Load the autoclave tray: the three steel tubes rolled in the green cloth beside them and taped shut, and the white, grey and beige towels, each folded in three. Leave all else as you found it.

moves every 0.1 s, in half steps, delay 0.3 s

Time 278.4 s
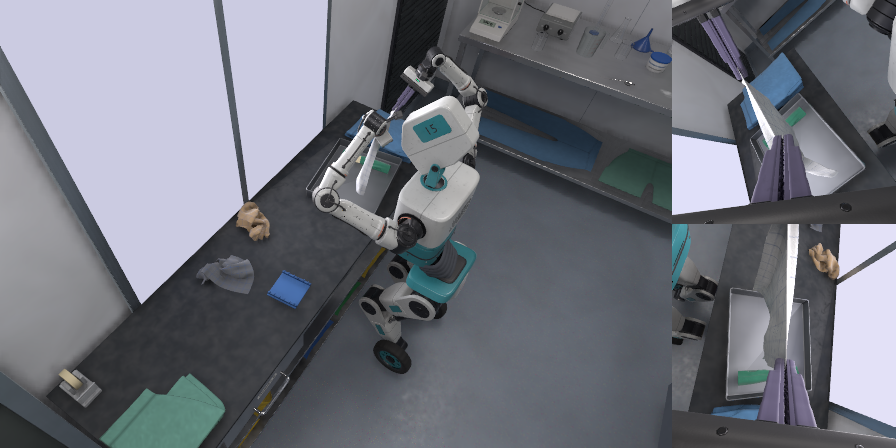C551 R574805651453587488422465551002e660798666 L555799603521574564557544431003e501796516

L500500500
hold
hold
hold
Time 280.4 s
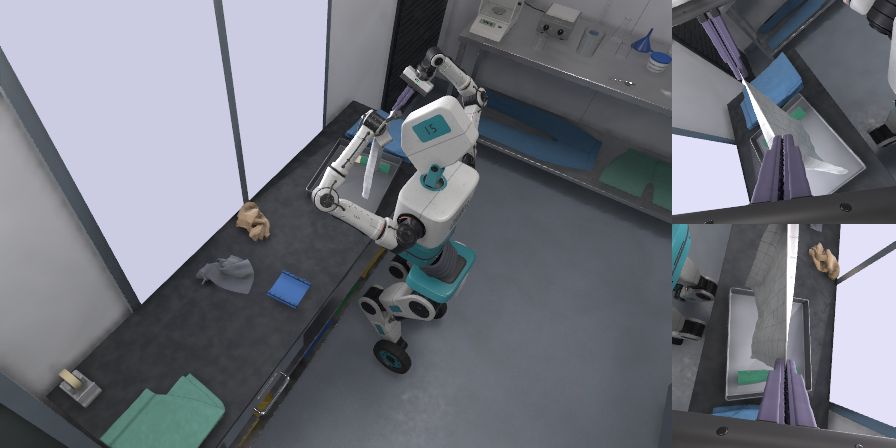C551 R574806651453587488422465552002e660798666 L555799603521574564557543431003e501796516

hold
hold
hold
hold
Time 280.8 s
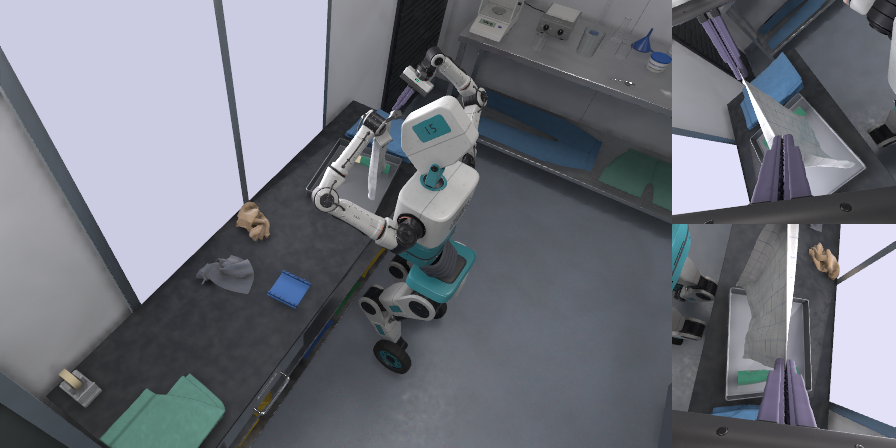C551 R574806651453587488422465552002e660798666 L555799603521574564557543431003e501796516

hold
hold
hold
hold
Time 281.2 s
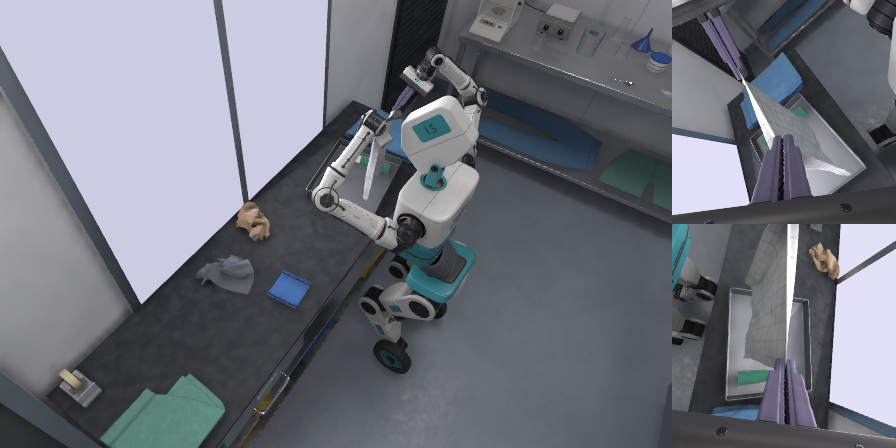C551 R574806651453587488422465552002e660798666 L555799603521574564557543431003e501796516

hold
hold
hold
hold
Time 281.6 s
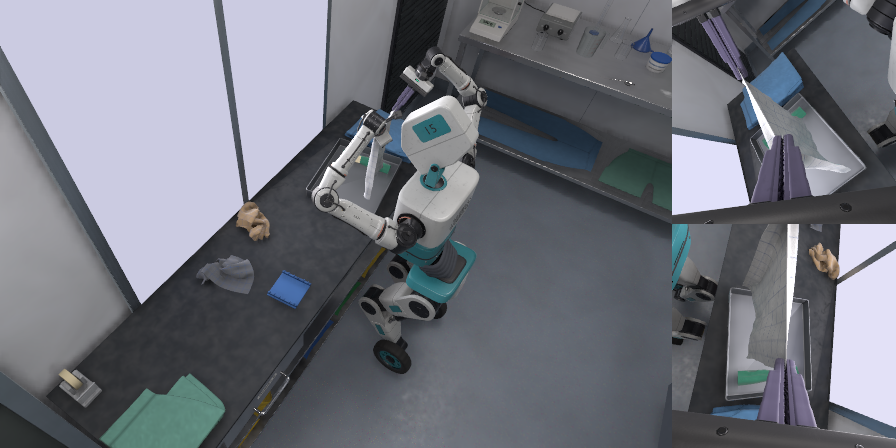C551 R574806651453587488422465552002e660798666 L555799603521574564557543431003e501796516

hold
hold
hold
hold
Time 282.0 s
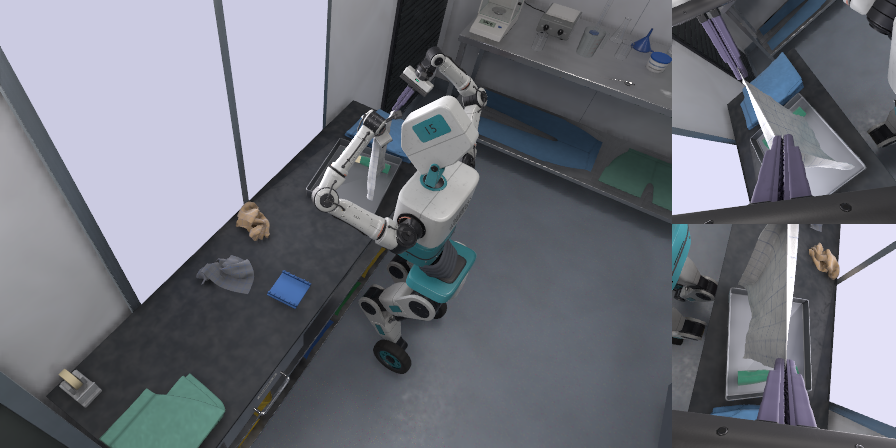C551 R574806651453587488422465552002e660798666 L555799603521574564557543431003e501796516

hold
hold
hold
hold
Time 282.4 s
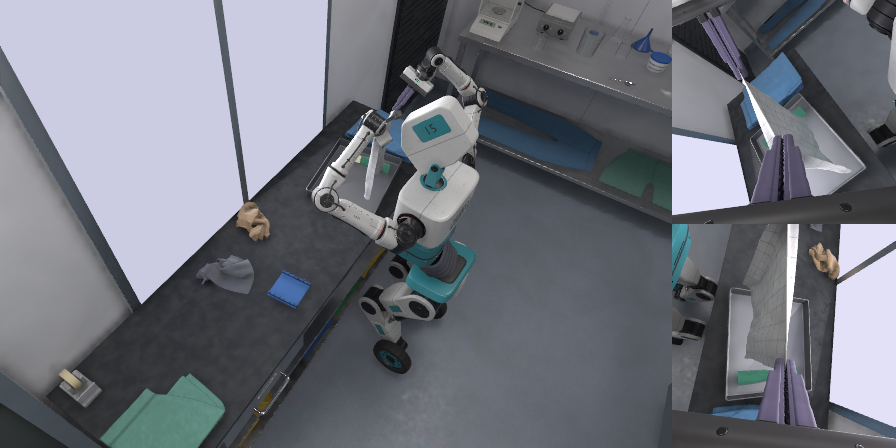C551 R574806651453587488422465552002e660798666 L555799603521574564557543431003e501796516

L500500500500504502500
R498502500 L498502498499506506500
L498504498499508508500
L498502498501510508500
R498500502502500498500 L498502500501512508500
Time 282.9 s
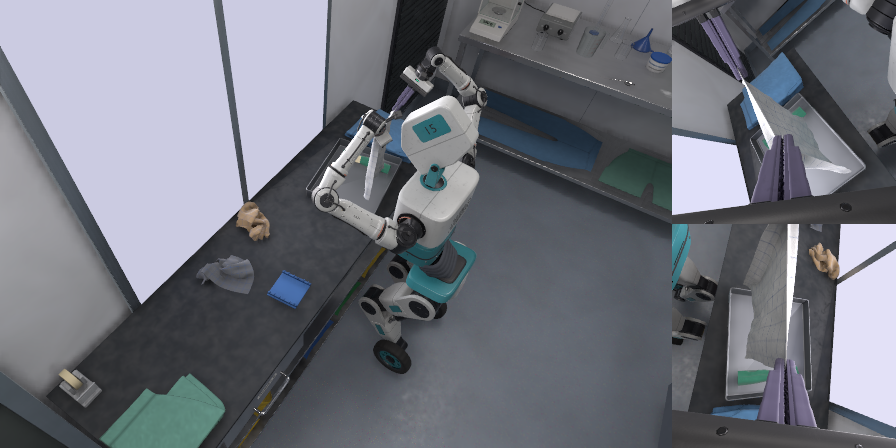C551 R574806651453587488422465552002e660798666 L555799603522574564556544430003e501796517

R498502502 L498504500500512510500
R498502502 L498504498500512510500
R498502500 L498504498500512512500
R496502499 L498504498500514512500
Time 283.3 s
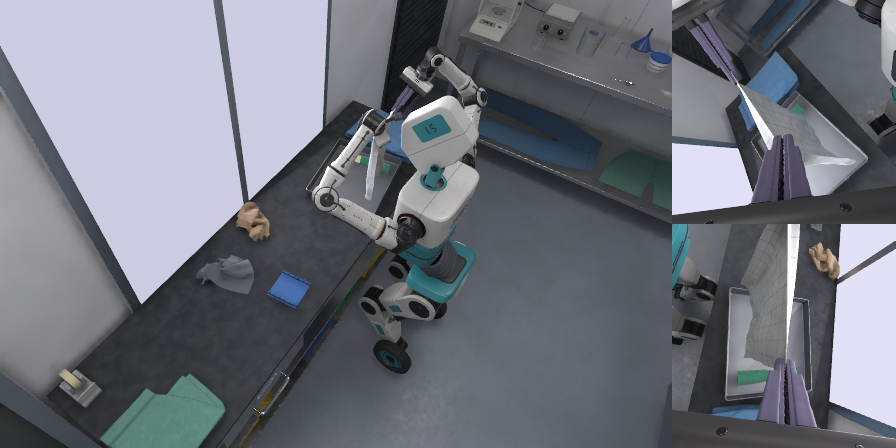C551 R573806651453588489422465551002e660798666 L554800603522575562548547426003e501797517

R496502501502500500500 L498504500500514512500
R498502502 L498504498500514512500
R498502500 L498504498500516514500
R498502500 L498504498500516514500
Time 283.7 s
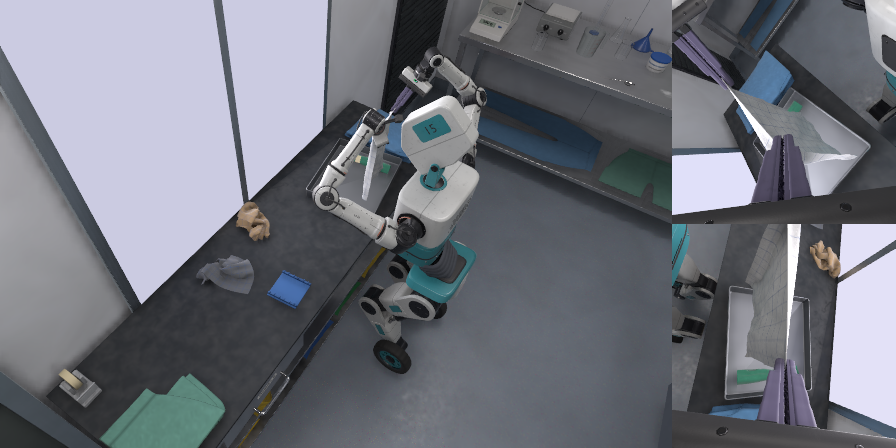C551 R573806651453588489422465551002e659798666 L554801603521577560537551422003e502797519

R496504501502498498500 L496506499500516514500
L496504499500516514500
R496502501 L496504497500516512500
R496502501 L498504498500516512500
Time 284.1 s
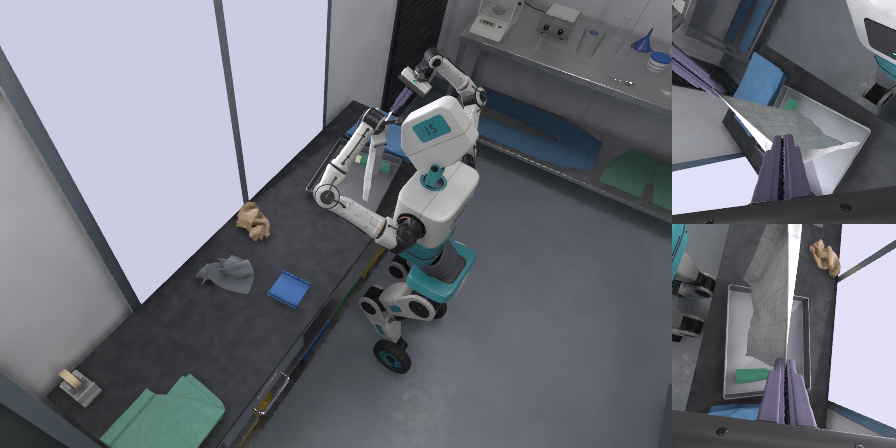C551 R572807651453588490422464551002e659798666 L554802602520580557522553418003e502797521

L498504498500516514500
R498502500502500500500 L498504500500516514500
R498502500 L498504500502516514500
R496502499 L496504499502514513500
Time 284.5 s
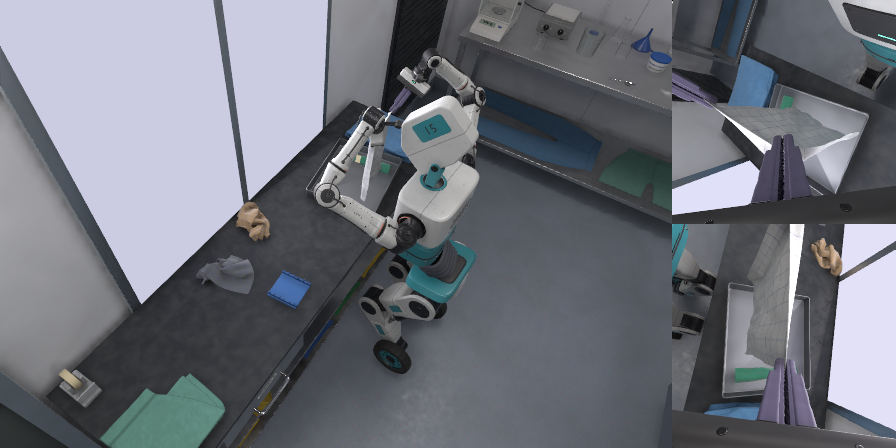C551 R571808651454588490421464550002e658797666 L553803602519582555507554416003e503797522

R496502499500500498500 L496504497500514512500
R498504502 L498504498500514512500
R498504502502500500500 L498504498500514512500
R498502502502500500500 L498504500500514510500
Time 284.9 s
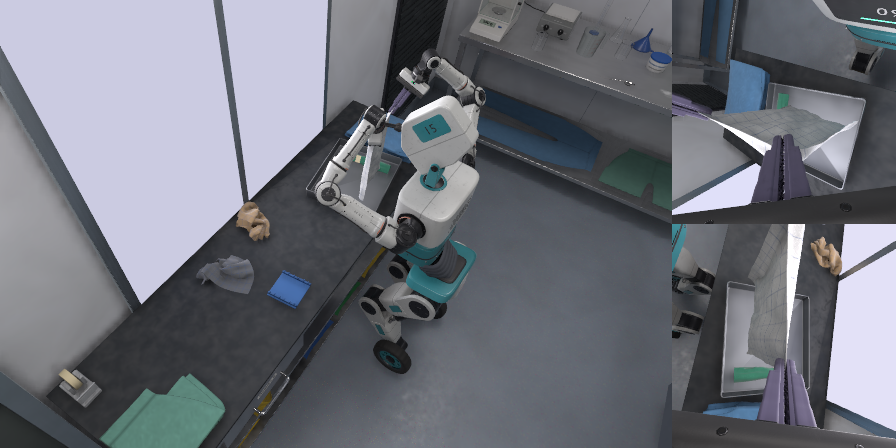C551 R570808651454588491421464549002e658797666 L552804602517583553491555417003e503797524

R498500500 L498502500500512510500
R498502500 L498504498499510508500
R498502500 L498502498499510508500
L498502500501510508500
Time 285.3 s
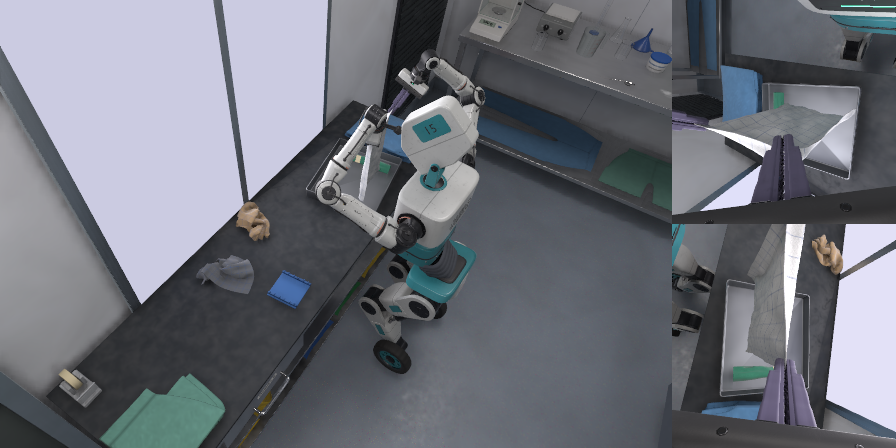C551 R570809652455589492420464549002e657797666 L552805601515585551478553418003e504797525

R498502500 L498502500501508506500
L498502500501506504500e501496496
R500500500502500498500 L498502500499504504500
R500500500
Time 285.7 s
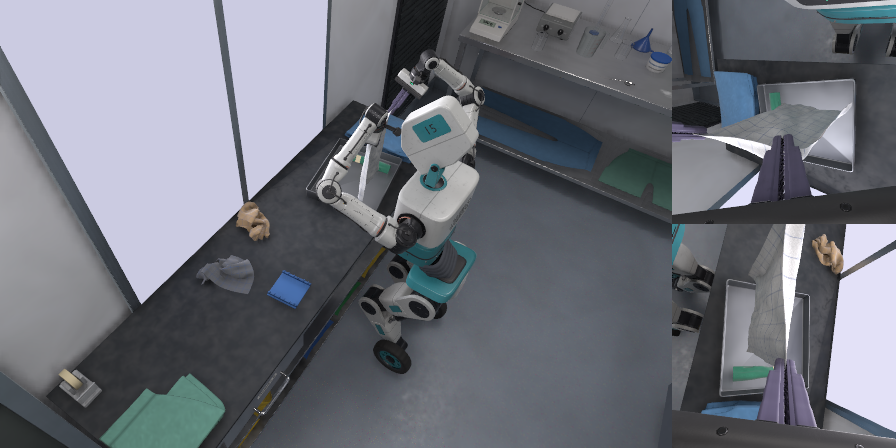C551 R569809651455589492420464549002e657797666 L551805601514586549468551420003e504796526

R500500500500500500500
hold
hold
hold
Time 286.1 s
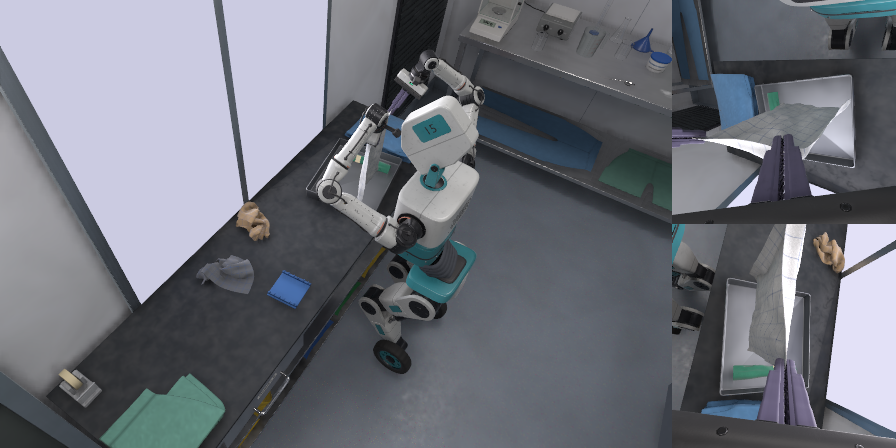C551 R569809651455589493420464548002e657797666 L551806601513586549464550421003e504796525

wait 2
L502504500500502502500
R500502502 L502510500
R502502502502500500500 L500514500499504504500
R502504500502500498500 L500514500497504504500
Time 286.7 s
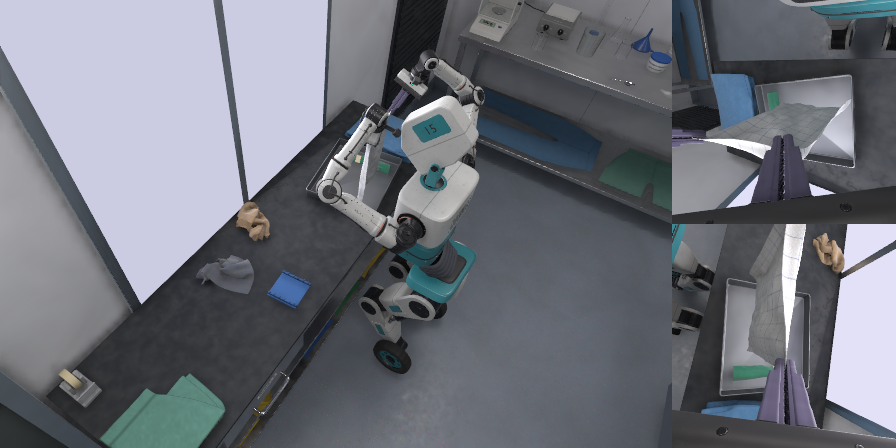C551 R569809651455589492420464548002e657797666 L551806601513586549464550421003e504796525

R504502501 L500516500497504504500
R504504501502500498500 L502518500497504504500
L502518500497504504500
R502502500 L502518500497504504500
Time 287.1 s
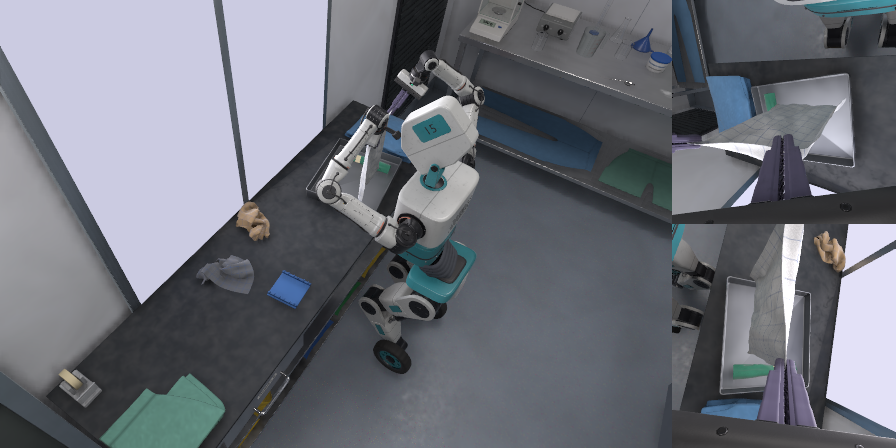C551 R570810652456589493420464548002e657797666 L551809601512587547461548421003e504797526

R504504503502500500500 L500516500
R504506501 L502516500498502502500
R504506499502500498500 L502516498498504502500
R504508499 L502516498
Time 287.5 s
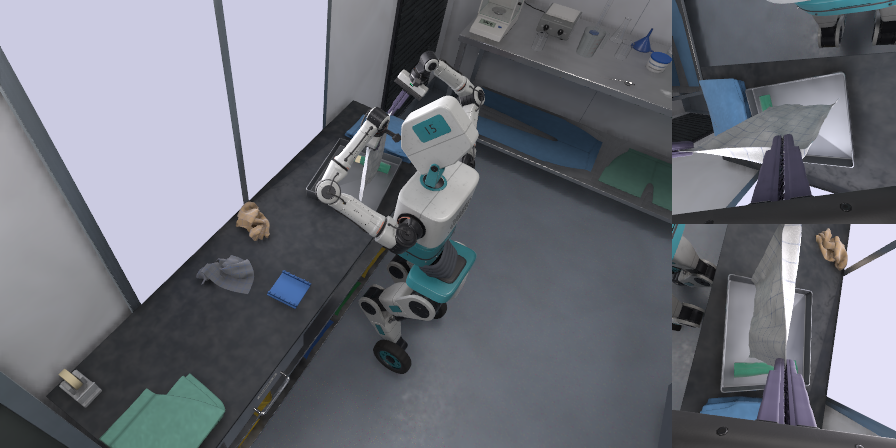C551 R570810652456590494420464547002e657797666 L552813601511588546458546422003e504798527

R504512499502500498500 L502514498498502502500
R506514499502500498500 L504514499497502504500
R508516499502500498500 L507516497
R507516497502500498500 L507516497
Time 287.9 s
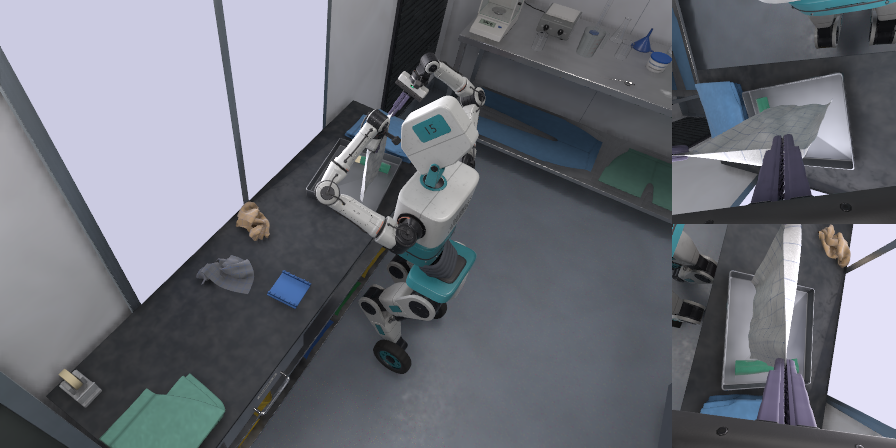C551 R571812652457590496419464546002e658798666 L552816601511589544456544422003e503800527

R507516497502500498500 L505514497498502502500
R507516497502500498500 L505512497
R506516499502500498500 L507512497498502502500
R507514497 L505510497
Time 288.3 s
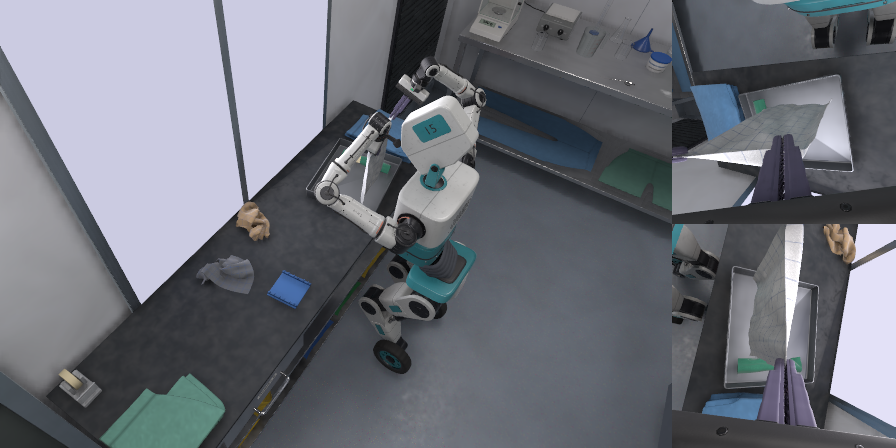C551 R573816651458591498419464546002e659799667 L553819601510590543455543422003e503801527

R507512497502500498500 L505510497500502502500
R507510497 L505510497500502502500
R507508497502500498500 L505510497498502502500
R507508497 L507510497498504502500
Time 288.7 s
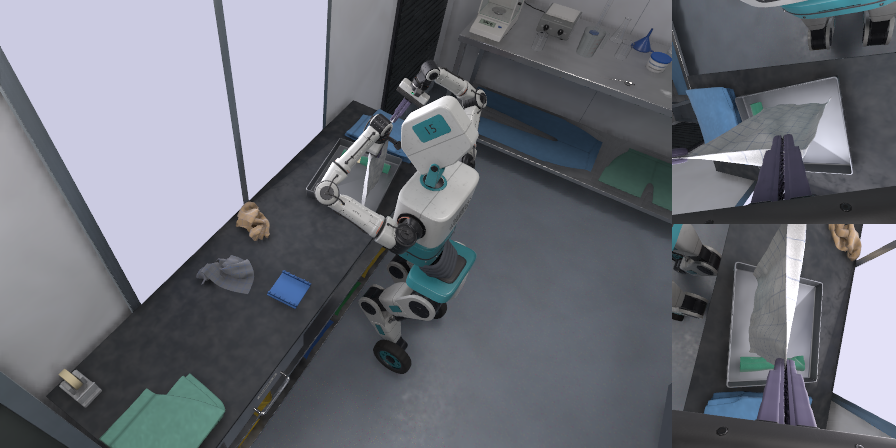C551 R574819651459591499418464545002e661801667 L554822600510590542453541422003e503802528

R507508497502500498500 L507510497
R507508497e511498496 L505508497500502502500
R504506499502500500500e509498495 L502506498500502502500
R502504498502500500500 L502504498
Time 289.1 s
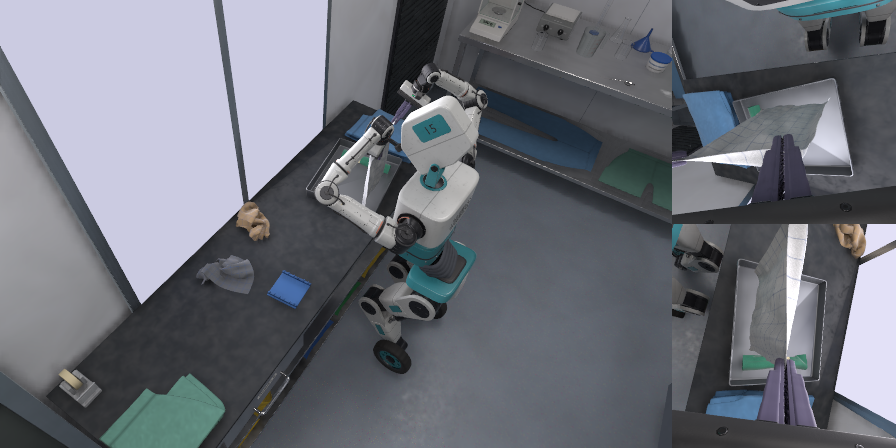C551 R575821650460591501418464544002e662802667 L556824599509591541451540423003e503803529

hold
hold
R500500500
hold
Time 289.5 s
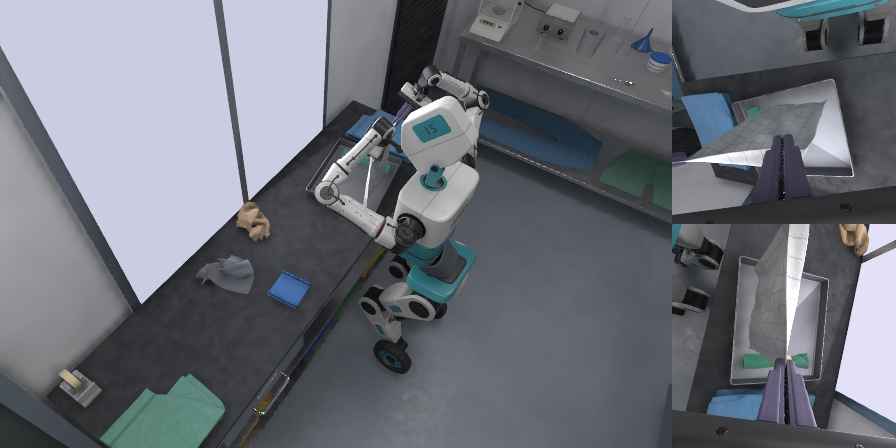C551 R576822650460592502418463544002e663802667 L556825599509591541450539423003e503803529

hold
hold
hold
hold
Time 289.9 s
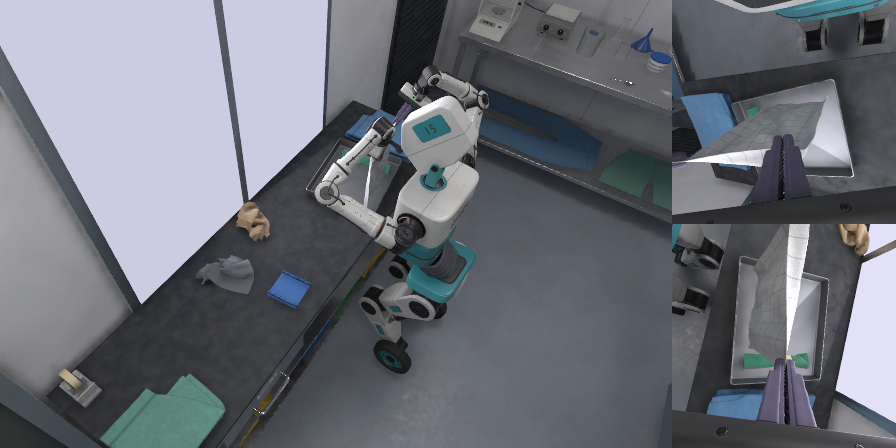C551 R576822650460592502418463544002e663802667 L556825599509591541450539423003e503803529

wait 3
R496506501 L498506502
R491512505 L493512503500500502500
R489516506502500500500 L489516506497502504500
R486518508 L487518506497502504500e496504497
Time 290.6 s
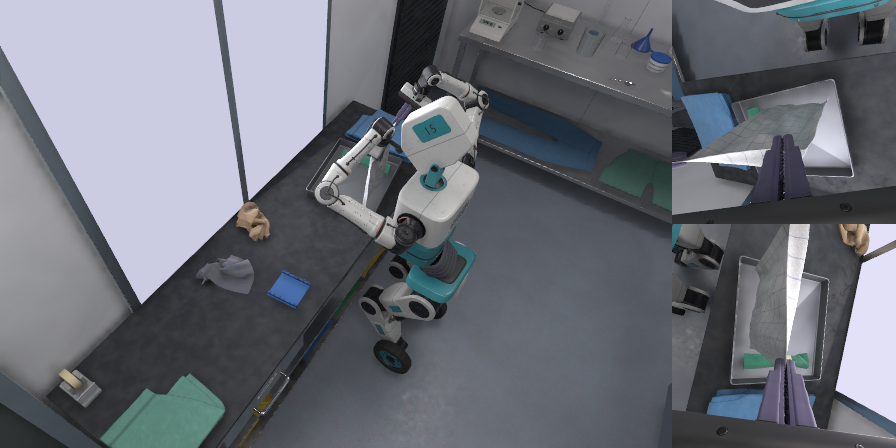C551 R576822650460592502418463544002e663802667 L556825599509591541450539423003e502803529

R485518508502502498500 L485520508497500504500e495504495
R483518507 L483520507
R482518509 L482520509499500504500
R480520511 L480522511499500504500
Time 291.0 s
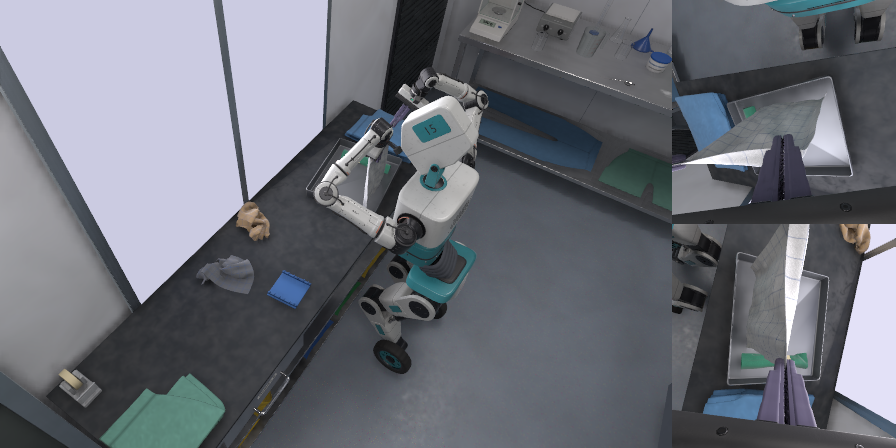C551 R574825651460592503418463543002e663803667 L554828600508592539449537423003e502804529

R478522510502500500500 L478524510497500504500
R476524510 L474526510497502504500
R473528514502500500500 L472528511497502506500
R471530515502500500500 L469530515497500506500
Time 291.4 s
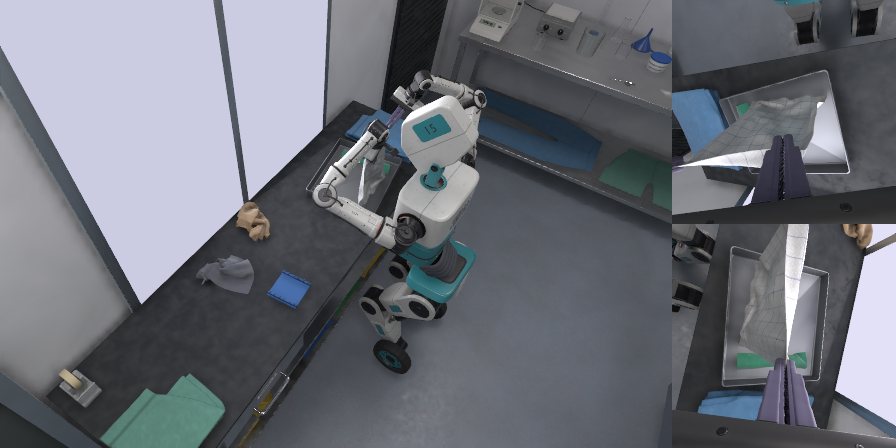C551 R570829653461592504418463544002e660803668 L550833602505592538448535422003e501807528

R467534517504500499500 L467536517497500506500
R463536516 L465538516497500506500
R460538518 L460540518497502508500
R462540520502500500500 L460542520497502508500
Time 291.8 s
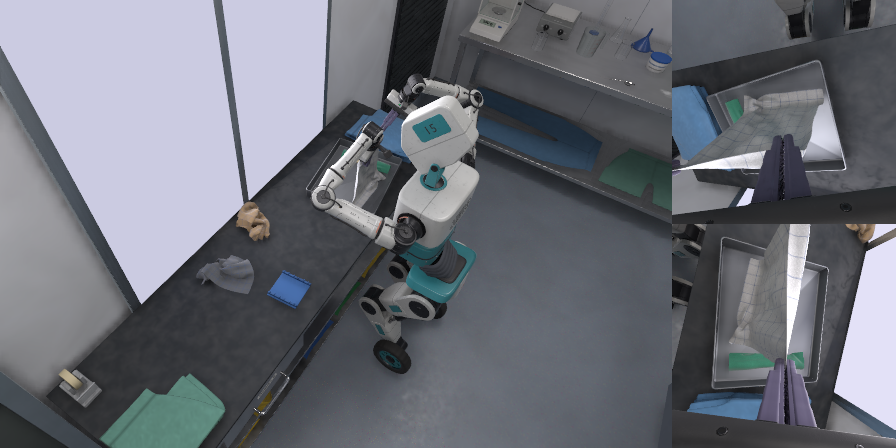C551 R564836656461592505418463543002e657804669 L544839604503593536446532422003e500810528

R462542520504500499500 L462544520495502507500
R460542518e471500503 L460544520495500507500
R458544519504500501500e469496501 L458544519497500508500
R458546521504500501500e467502503 L458546519497502508500
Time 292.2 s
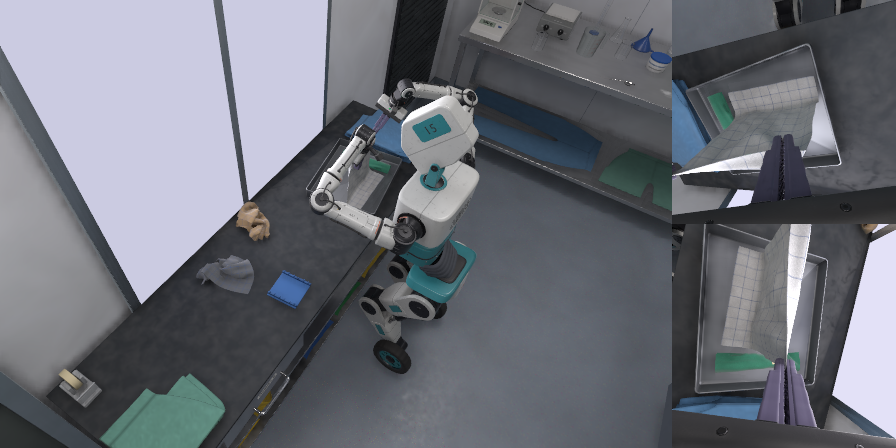C551 R556844659462592507417463542002e651804670 L536848608499594533444527422003e499815528

R458548521504500501500 L456548519496502510500
R458548521504500499500 L458548521496502510500
R460544520 L460546520495502507500
R460542518504500501500 L460542518495502507500
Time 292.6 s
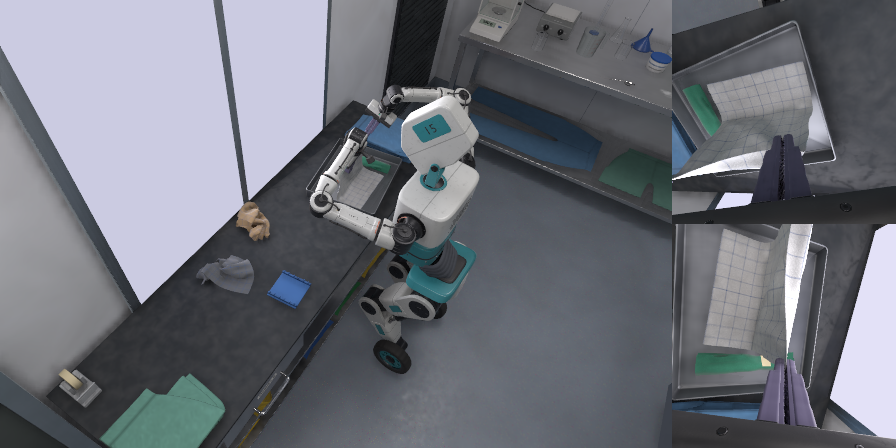C551 R547854664463593509417463541002e644805671 L527858612494595530442521421003e498819529

R462540518504500501500 L463540516497502508500
R465538516 L465538516497502508500
R467538517502502498500 L465536516497500506500
R467536517504500499500 L467538517497500506500e503506507
